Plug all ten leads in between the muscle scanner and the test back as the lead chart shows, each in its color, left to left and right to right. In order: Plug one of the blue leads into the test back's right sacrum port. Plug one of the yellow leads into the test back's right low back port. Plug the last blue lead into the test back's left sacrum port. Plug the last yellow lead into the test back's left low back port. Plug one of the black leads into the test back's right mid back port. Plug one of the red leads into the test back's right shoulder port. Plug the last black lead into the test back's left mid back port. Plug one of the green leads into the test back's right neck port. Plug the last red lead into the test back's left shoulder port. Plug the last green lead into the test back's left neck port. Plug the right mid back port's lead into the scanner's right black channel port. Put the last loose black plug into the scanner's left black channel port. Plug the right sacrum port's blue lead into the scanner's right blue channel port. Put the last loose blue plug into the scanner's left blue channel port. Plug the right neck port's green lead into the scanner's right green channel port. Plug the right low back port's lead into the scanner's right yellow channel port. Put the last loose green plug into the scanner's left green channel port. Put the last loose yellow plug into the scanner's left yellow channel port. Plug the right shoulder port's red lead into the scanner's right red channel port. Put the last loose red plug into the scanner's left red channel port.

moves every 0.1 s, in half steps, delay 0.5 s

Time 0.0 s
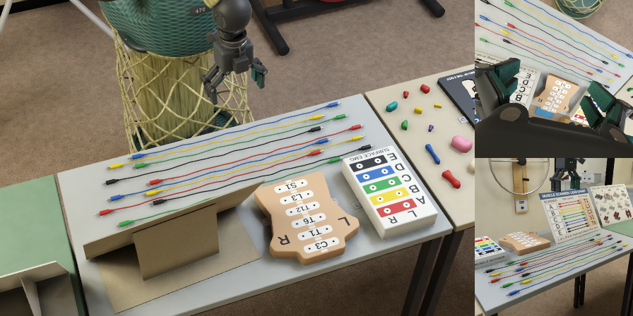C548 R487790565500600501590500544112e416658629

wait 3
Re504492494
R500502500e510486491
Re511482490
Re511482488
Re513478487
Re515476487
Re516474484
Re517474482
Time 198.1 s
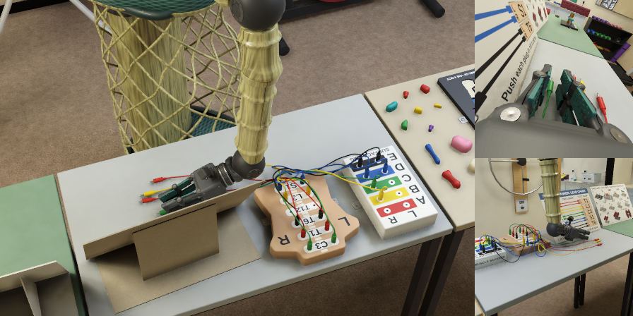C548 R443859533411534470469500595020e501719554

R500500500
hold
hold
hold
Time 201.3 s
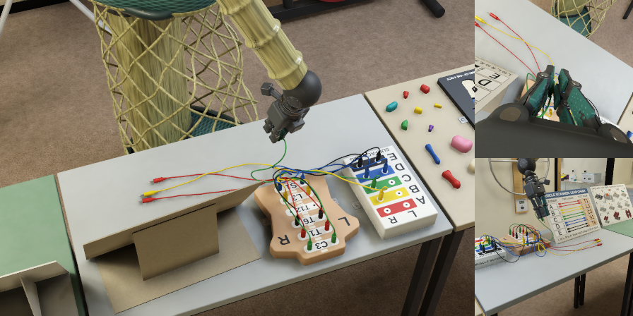C548 R517816558482593531589502546011e463661561

R608504490467556502500e617508595
R608508482466554505500e618526592
R605514473467554509500e621546589
R600524464468554512500e629570593
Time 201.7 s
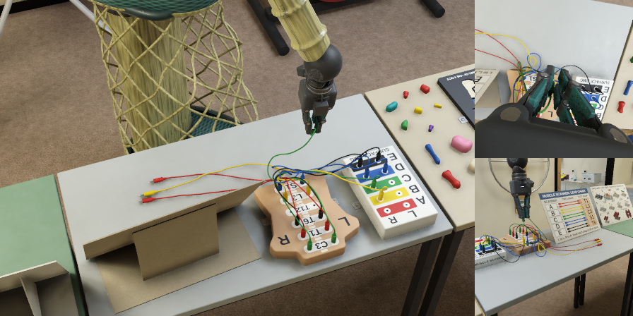C548 R541815563498599511600501506011e485654579

R597540460471550514500e626594583
R594562465478538511500
R582578474485522507500
R559584481492510502500
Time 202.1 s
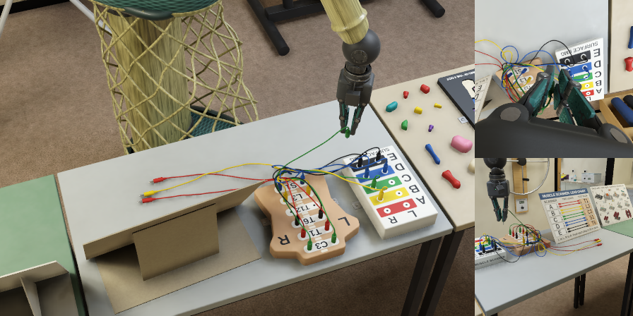C548 R564816559494599488594501465011e510659597

R537576492
R520560498
R508542499
R503520501
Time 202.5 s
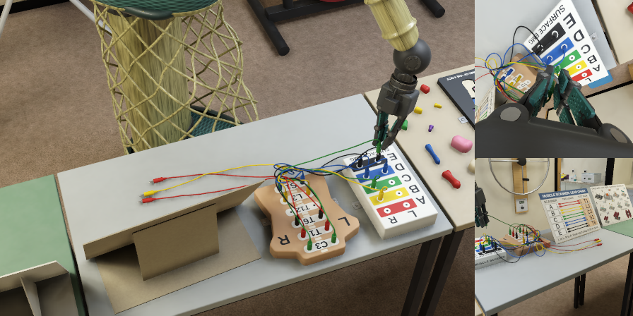C548 R584826552478595476577501436011e532682608

Re499502496
hold
hold
hold
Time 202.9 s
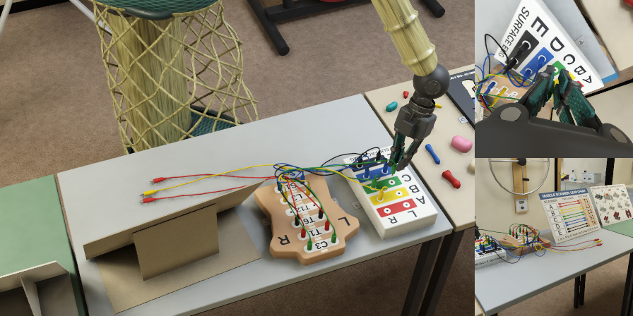C548 R591841550477594474575500434011e538696608

hold
R500504500499500503500
R500508500
R502510499
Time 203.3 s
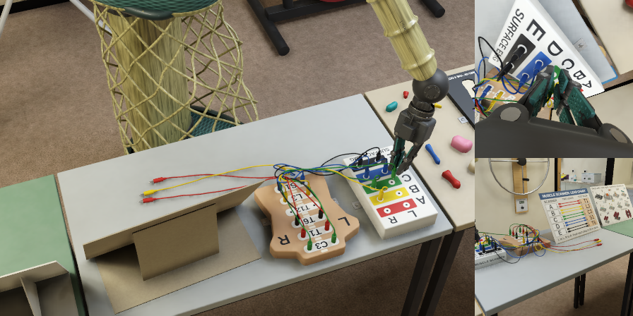C548 R592843550478594474576500435011e538696607

R502510499
R500510500
R500510500
R500510500
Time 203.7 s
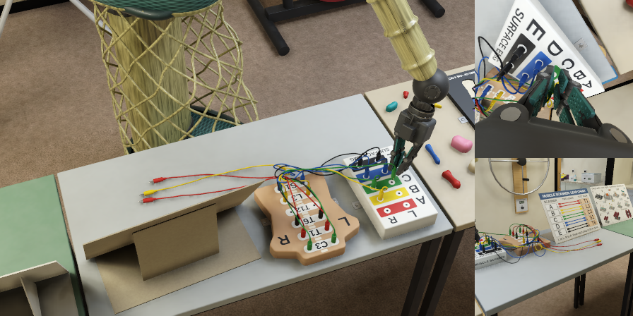C548 R592843550477594474576500434011e539698608

R500514500
R500518500
R499516498
R500514500
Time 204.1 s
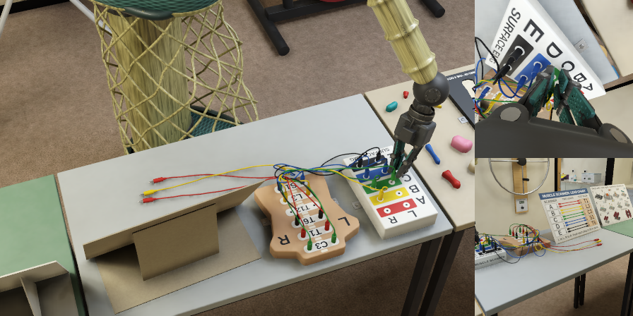C548 R592846550476594474576501434011e539699608

R500516500
R500520500
R500522500
hold
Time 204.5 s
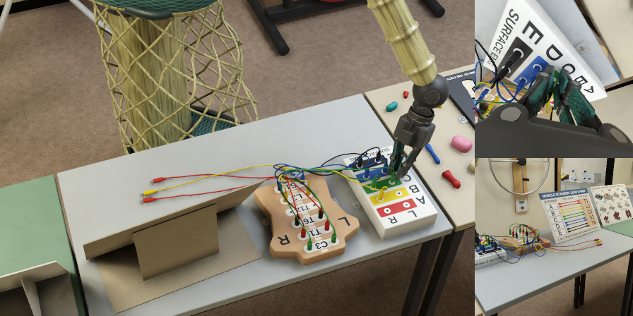C548 R592848550476593474575501434011e540701608

R500502500500500500500
hold
hold
hold
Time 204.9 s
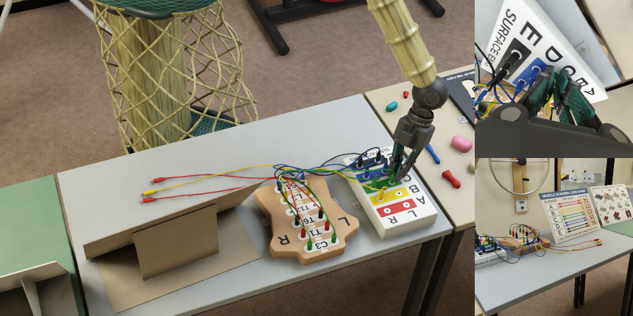C548 R592849550476593473575501434011e541703608

hold
hold
R500502500502498499514
R500502500502498499509
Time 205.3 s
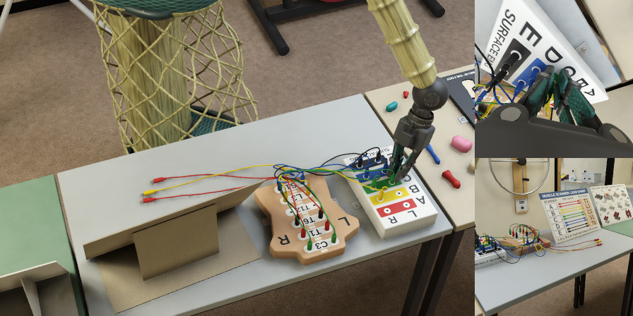C548 R592849550476593473575501434011e541702608

R500502500500500500500
R500502500
R499490504
R502470512
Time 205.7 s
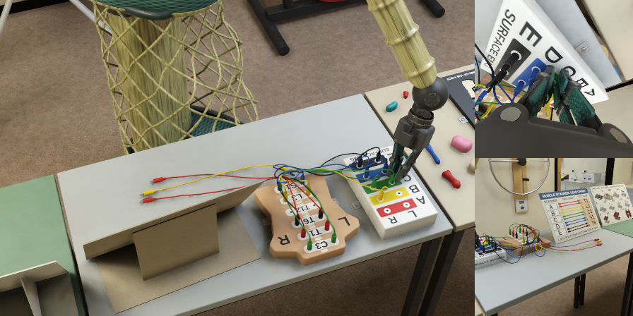C548 R592849550476593473576501435014e540702608

R495442516
R476418518
R452408513503496497500e458396507
R431408508506488494500e434382485
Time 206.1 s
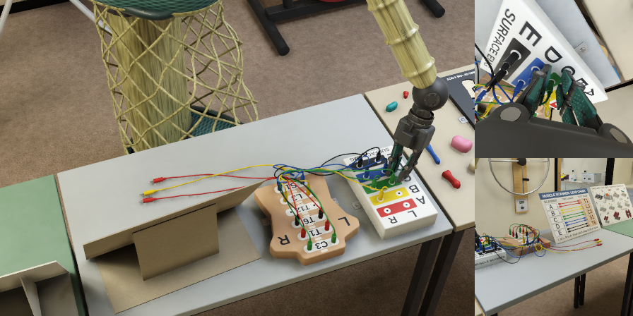C548 R592848550476593473576501435020e540701608

R415418502516474491500
R407434498525460488500e386390426
R403450498531452486500e375408412
R399462499534450487500e367432402
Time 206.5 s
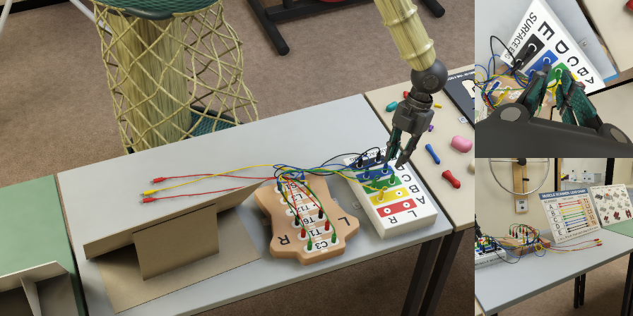C548 R587833553478594473577500436020e535685612

R396472498535450491500e363454393
R392480497536448495500e364476392
R391488495537448497500e374494402
R391496495536448501500e381512406
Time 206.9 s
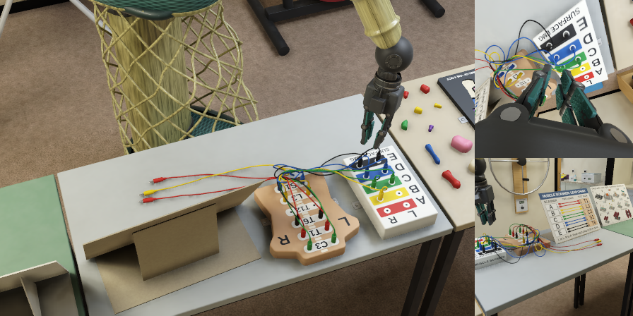C548 R570819553491598482589500455020e519666603

R390500498535448505500
R389504496536450507500
R389510494535450512512
R389514494534448514500
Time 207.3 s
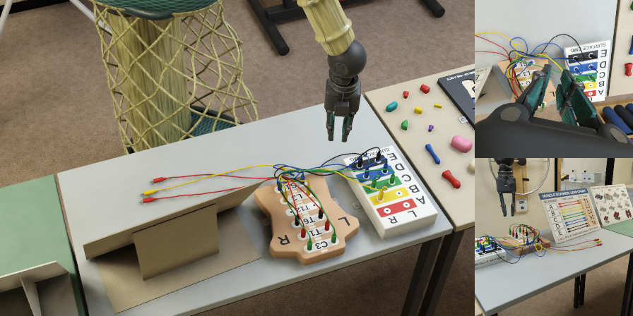C548 R544812552500600509600500497020e484654578

R391516495533448519500
R392520497530448522500e486546464
R393524495527448525500e506544473
R391528493526448527500
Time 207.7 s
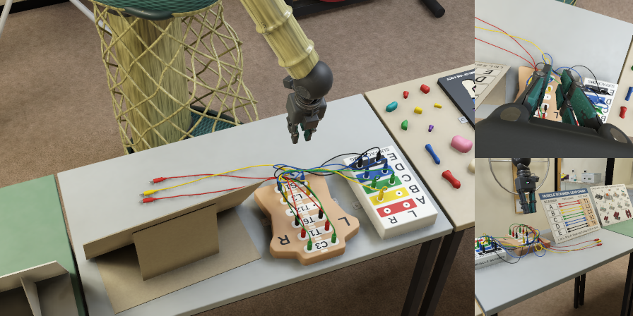C548 R520813551488594532594500535022e461661560

R393532495524448528500
R398538495521448531500
R398542495515448533500e571546500
R399546495513448534500e579550504
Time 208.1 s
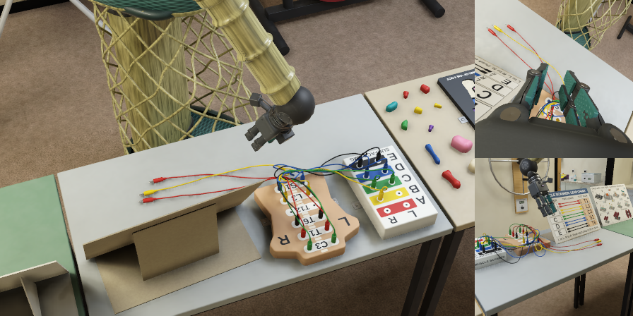C548 R497817550460582542573501568032e456670552

R403550493511448534500e594560510
R407554492507448535500e606572516
R408560494502454533500e600582516
R408570496500462527500e583590511
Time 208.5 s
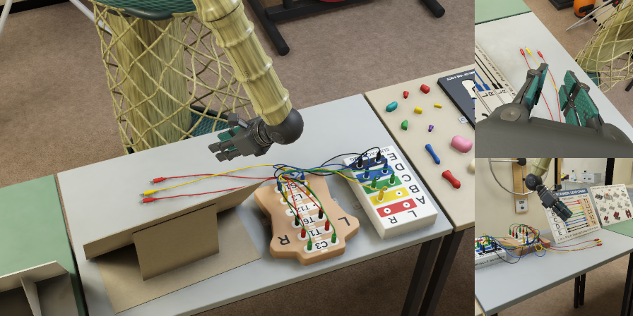C548 R474825549430563532542501591032e467679550

R413572499499474517500e552590500
R426568499500488506500
R443556499
R461542502
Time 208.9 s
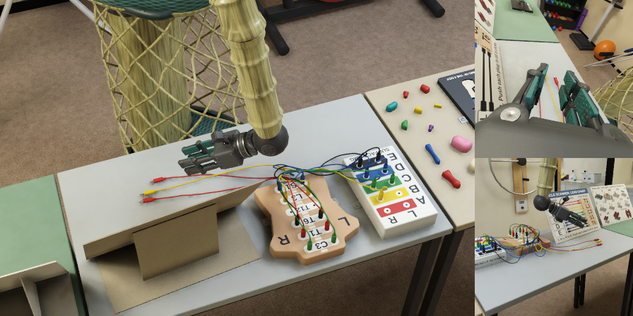C548 R453837547409542506507501600032e487694552

R478526503
hold
hold
hold
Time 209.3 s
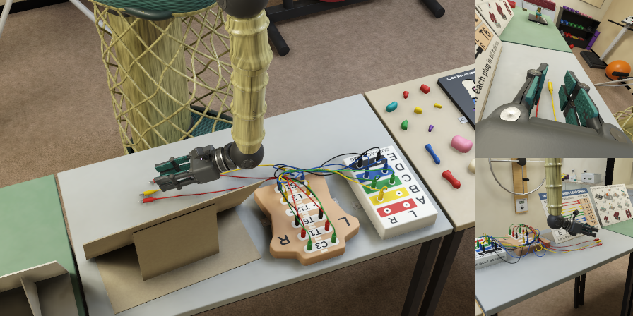C548 R437852547406534496495500600032e493711551

hold
R499500503500500500488
R497502505
R496504508
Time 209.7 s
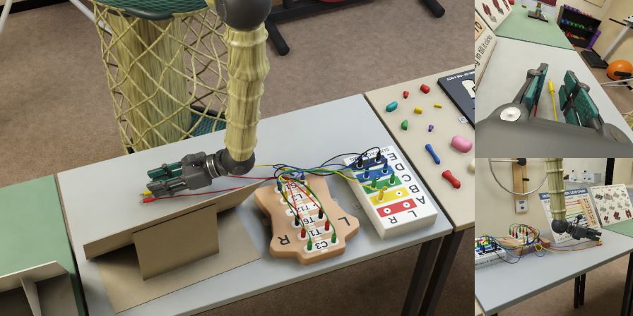C548 R434855547406535495495500600032e493714550

R496506508
R496506506
R494506502
R494506502
R494506502e497508497
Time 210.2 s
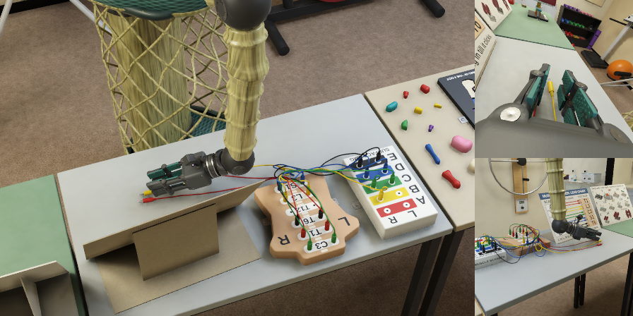C548 R433856548406535495495500600020e493715550

R494506502e497508497
R494506502500498500500e499508498
R494506502e499508498
R494508502
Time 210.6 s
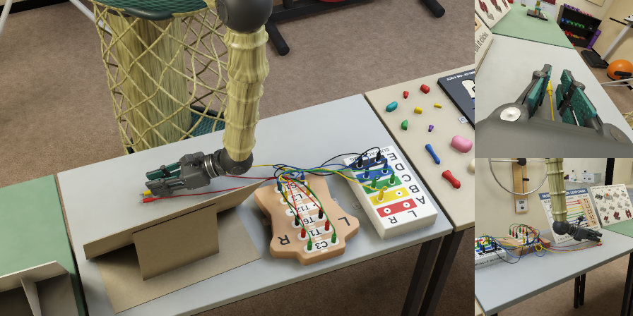C548 R432857549406535495495500600020e494716550

R494508502
R494506502
R500500500
hold
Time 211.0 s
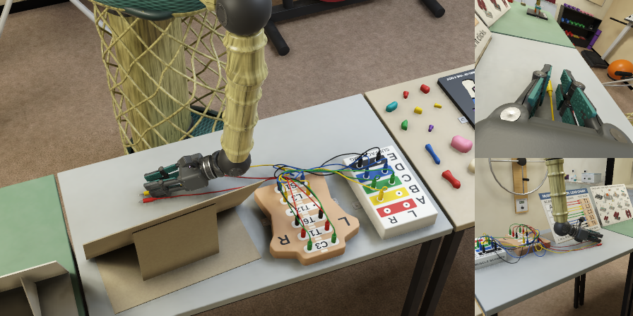C548 R431859549406535495494500600020e493718549

hold
hold
hold
hold
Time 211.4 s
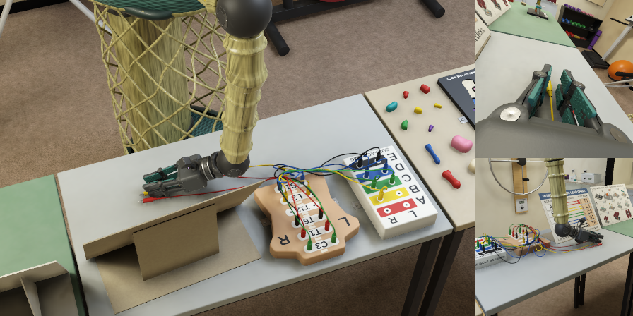C548 R430860549406534495494500600020e494719549

R500500500500500500480
hold
hold
hold
R500492500
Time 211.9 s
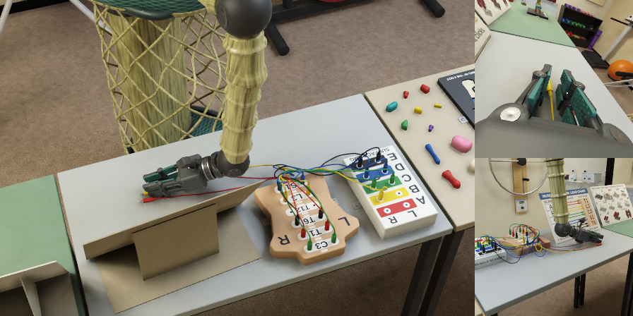C548 R430860549406535495494500600020e493719549

R504472501
R516448503497502499500
R537430505499506496500e484424509
R559424506500514494500e463414502
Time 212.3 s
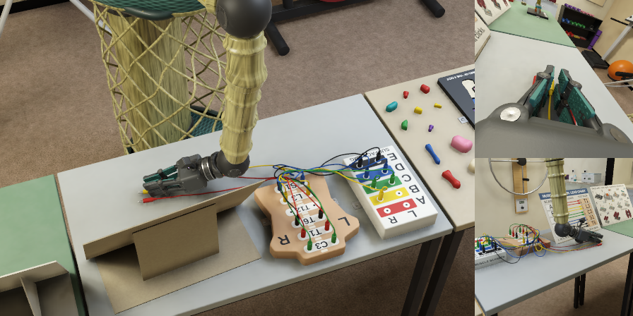C548 R430860549406535495494500600011e493719549

R579432510499530484500
R593446514498544473500
R600458518496552470500e403432481
R602466522494554468500e405450480
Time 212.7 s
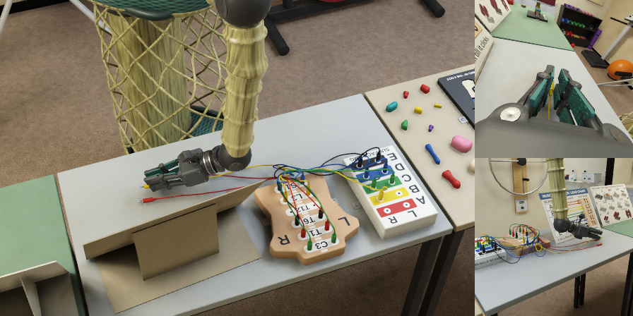C548 R435850549407536496496501600011e492707551

R604474521490554470500e415462483
R606478523486554471500e427470488
R609482524483554472500e439470494
R610484523481554473500
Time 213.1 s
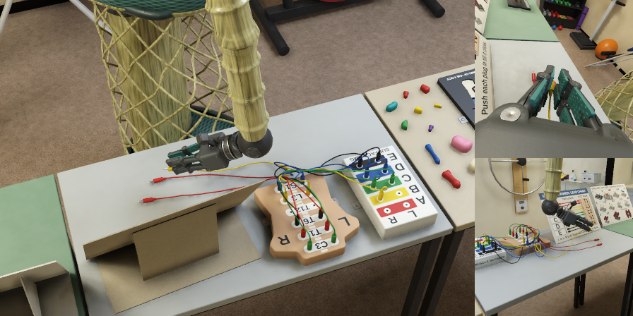C548 R454837552417552520525501597011e476689549

R610486521477554474500
R609488519476554476500
R611490519472554479500e497468518
R611490517471554482500
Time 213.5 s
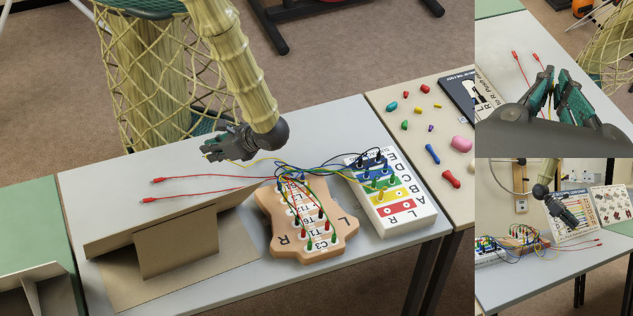C548 R477832557443571541560502580011e461681547

R610490515470554485500
R611492511468554487500
R612494508466554492500
R611494504465554495500e609462585
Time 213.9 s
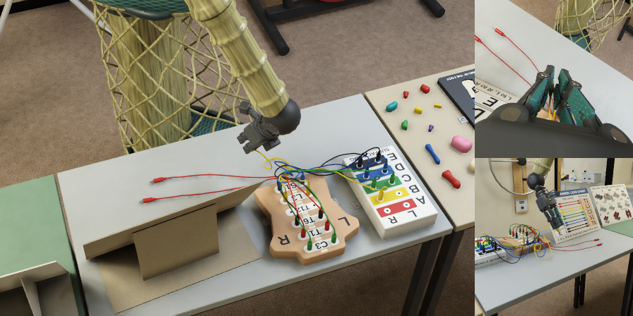C548 R501830561474586543587502550011e458674550

R611496498466552498500e610474586
R608498490466552500500e616488591
R608500482466554505500e620500600
R608500476467554509500e622516604
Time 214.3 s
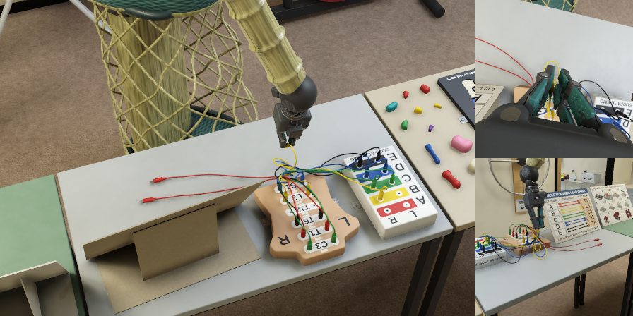C548 R525828563495596527599501511011e474665562

R605504468468552512500e622534604
R602506459469552514500e623552607
R600508453470552518500e619574602
R599512449474548517500e606594579
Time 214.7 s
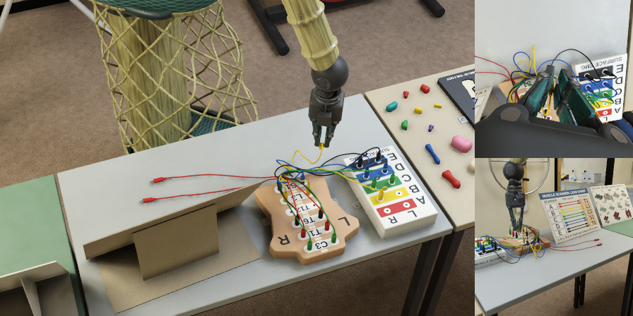C548 R548827561499600503596501472011e498662582

R600520447480536515500e583608543
R597530450487524511500e559612508
R581544459e541604491
R560552472e527588485
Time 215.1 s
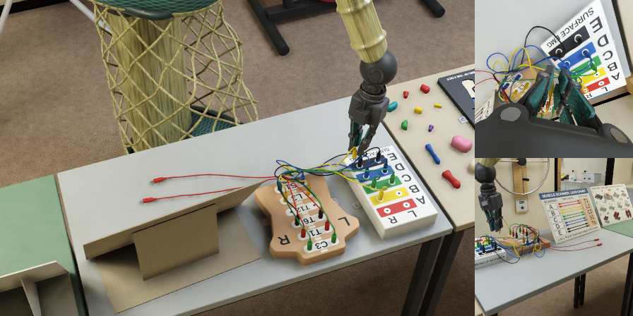C548 R568828553487598485580501440011e518668598

R534550489
R516538497
R504520501
R500506500
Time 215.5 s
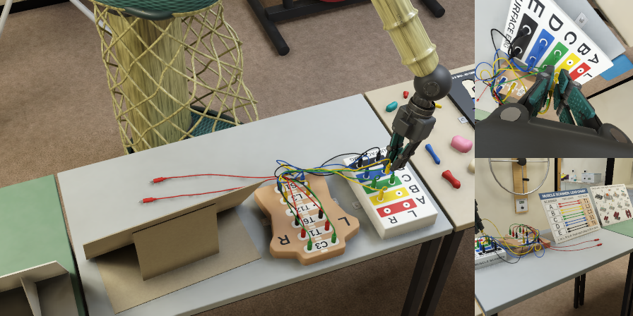C548 R591835541472594479563501422011e537696606

hold
hold
R501500502497500499500
R498504501492500494500
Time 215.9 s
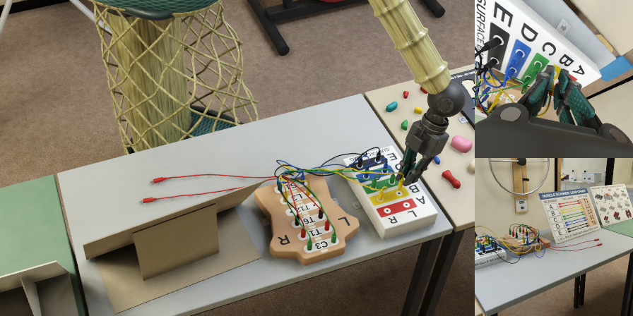C548 R596843540473594478563500423011e540706605

R496508501489500491500
R498508501492500494500
R500508500
R500510500
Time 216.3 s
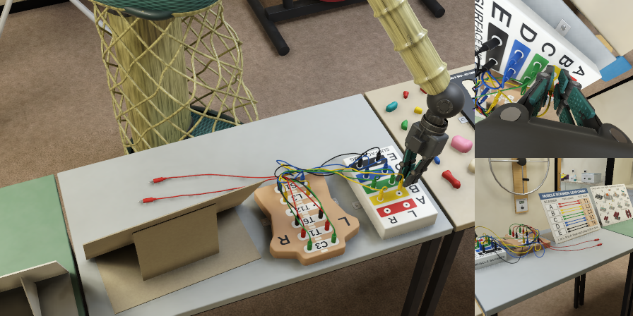C548 R596843540474594477563499423011e540706605

R500512500
R498512501
R498512501
R498514501
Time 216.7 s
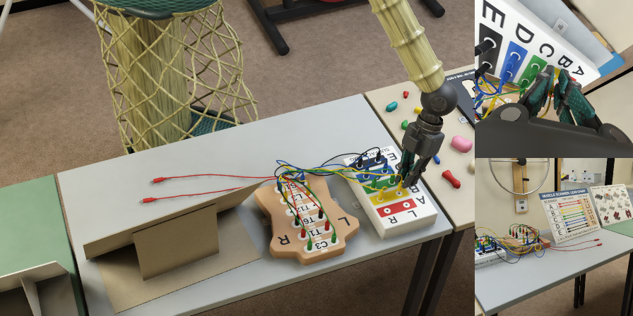C548 R595845540477593472563492423011e541705608

R500516500
R500518500
R498520501
R498518501
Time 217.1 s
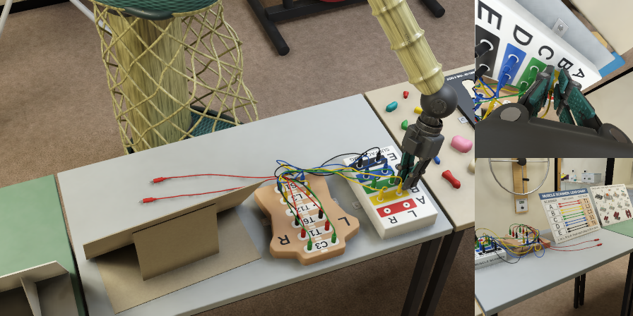C548 R595847540477593472563492423011e542707608

R500500500500500500500
R500500500502500499500
hold
hold
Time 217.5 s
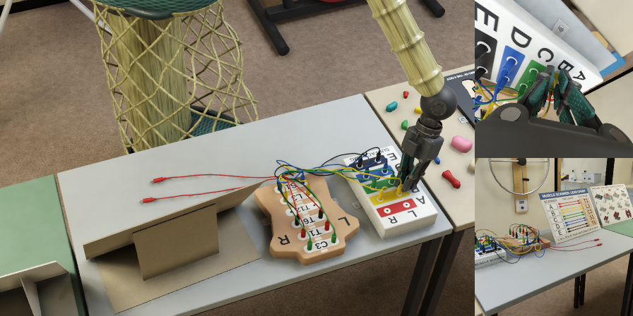C548 R595848540477593472563492423011e542708609

hold
hold
R500502500499500498514
R500502500499500498509
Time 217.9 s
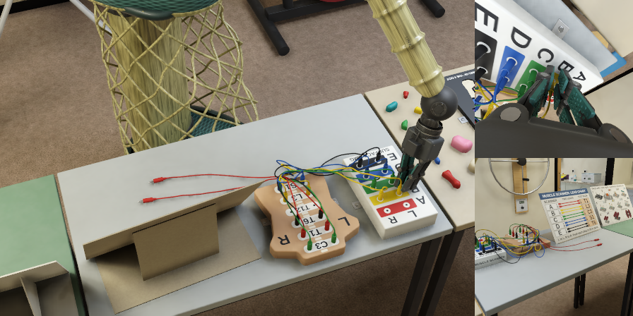C548 R595848540476593472563493423011e542708608

hold
hold
R501492502
R502472508
R498448513
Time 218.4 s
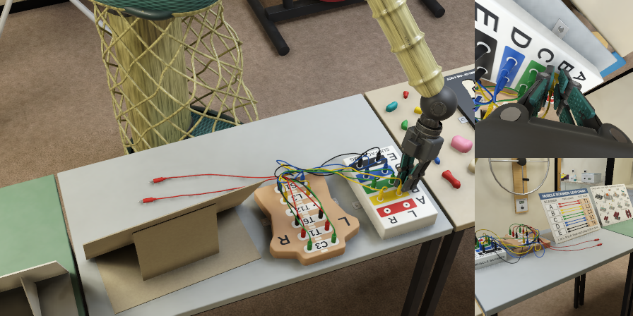C548 R595849540477593472563492423021e542708609

R482424516
R461408515502498499500
R436406510505488496500e448380496
R418416506512476492500
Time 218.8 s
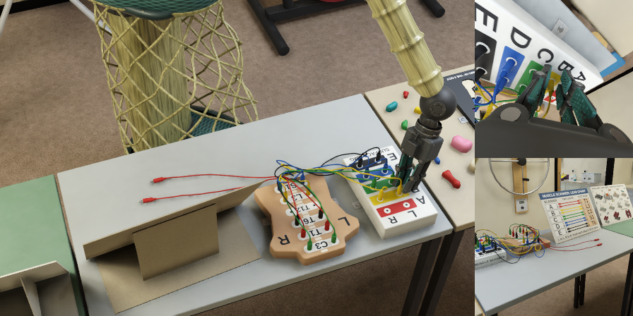C548 R595848540477593472563492423020e542706609

R410432502519462488500
R408448502526452483500e377392412
R406460503529448484500e369416399
R404470502530446488500e363440393
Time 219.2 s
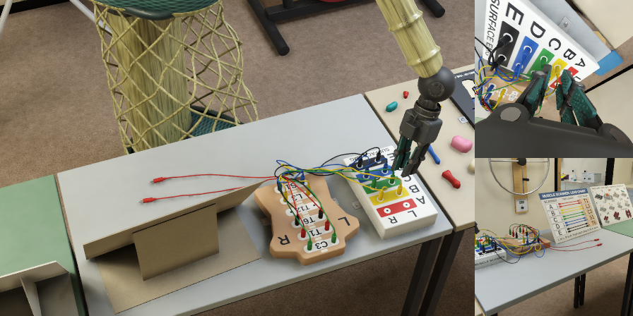C548 R590831543479594472565492424020e535685612

R403480500533446491500e364464391
R399486501534446493500e367482394
R397492500534446495500e378496407
R397496500534444500500e385514411
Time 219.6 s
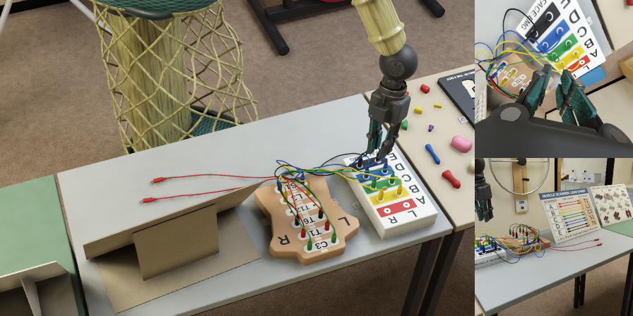C548 R570816544497598482584493446020e511661596

R399500499533444504500e390528414
R397504500534446508500
R396510498533446510500
R396512498532444513512
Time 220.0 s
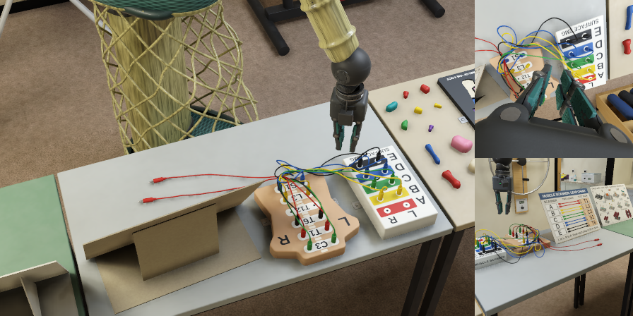C548 R549811544506600506598495483020e483655575

R397516500530444515500
R397520500528444521500
R396522498524444524500e510538478
R398524497523446524500
